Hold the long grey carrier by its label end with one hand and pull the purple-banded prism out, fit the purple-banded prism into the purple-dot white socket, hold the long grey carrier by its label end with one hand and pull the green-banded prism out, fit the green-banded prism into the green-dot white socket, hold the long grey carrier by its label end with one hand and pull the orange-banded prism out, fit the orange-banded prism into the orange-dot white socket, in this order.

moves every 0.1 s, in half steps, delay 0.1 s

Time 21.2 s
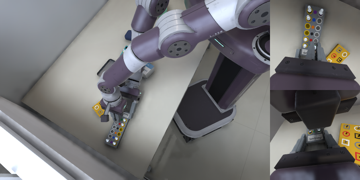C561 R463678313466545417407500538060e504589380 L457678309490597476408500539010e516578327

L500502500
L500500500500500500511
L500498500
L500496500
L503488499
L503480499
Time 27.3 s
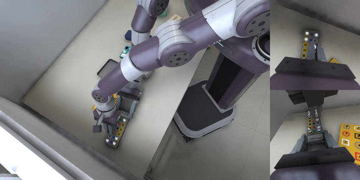C561 R463678313466545417408500538060e504589380 L451675294486593465407500538010e515581322

hold
L504506502
L504508500
L503508499
L502504501
hold
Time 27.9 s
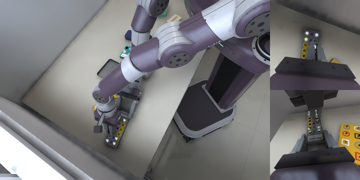C561 R463678313466545417408500538060e504589380 L451676294486593466407500538010e515581322

hold
L500504500
L500508500
L500510500
L500510500
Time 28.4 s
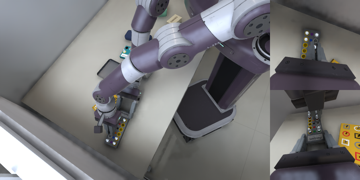C561 R463678313466545417408500538060e504589380 L451677294486593465407500538010e515583322

Le504512500
hold
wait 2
L500502500
R504508502 L500500500502500501511
R504504502
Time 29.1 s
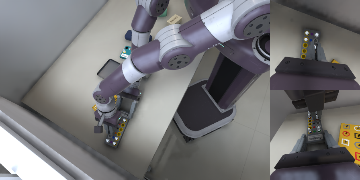C561 R463678313466545417408500538060e504589380 L451677294486593465407500538010e516584322

R502498501503498499520 L500496500
L502488501
R501496503 L504478502
R505486504 L504468502
R509476510 L504460500500500500522
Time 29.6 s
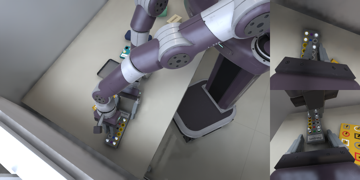C561 R463678313467546418407500537080e504588380 L450675294486593466408500538021e516581322

R515460522 L507450499
R521442531 L511444496500500500529
R526434535e506428516 L515440491e503478497
R527434538500500500500 L519440487499500497517
R524438535 L520444485
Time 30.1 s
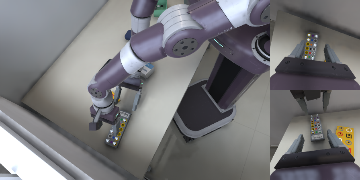C561 R467666320467546418407500538080e506574383 L452662293486593466408500538067e519570322

R522446529 L521454487500500500510
R516458522 L516460489
R512470516 L512472492
R507484510 L506486496
L503494499
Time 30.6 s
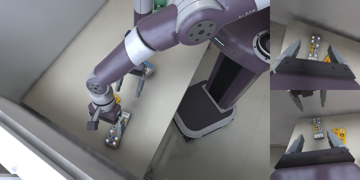C561 R472653327467547418407500538080e509560388 L456650290485593466408500538094e524560321

R502498501
hold
hold
hold
hold
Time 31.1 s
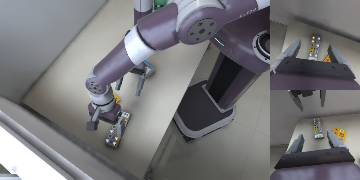C561 R472652328467547418407500538080e509559389 L456649289486593466408500538094e524559320

hold
hold
hold
hold
hold
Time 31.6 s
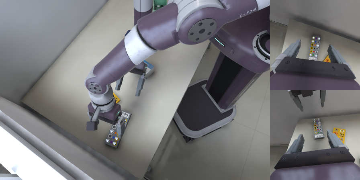C561 R472652328467547418407500538080e509559389 L456649289486593466408500538094e524559320

done
